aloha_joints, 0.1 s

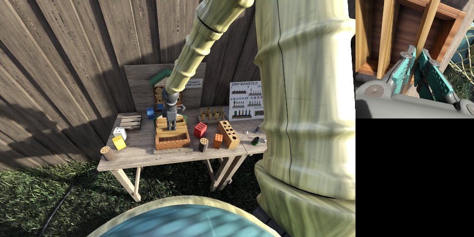R joints 145 5 16 119 -25 -31 131, 634 -122 137, -1 1 -100, -99 15 1, 9. Torso joints 664. Base. Camera 131 -23 669, 72 -20 -67, -27 -96 0
[2.527, 0.093, 0.271, 2.073, -0.440, -0.535, 2.278, 0.08, 0.664, 0.000, 0.000, 0.000]

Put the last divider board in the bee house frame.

[2.482, 0.078, 0.262, 2.073, -0.464, -0.486, 2.299, 0.00, 0.664, 0.000, 0.000, 0.000]
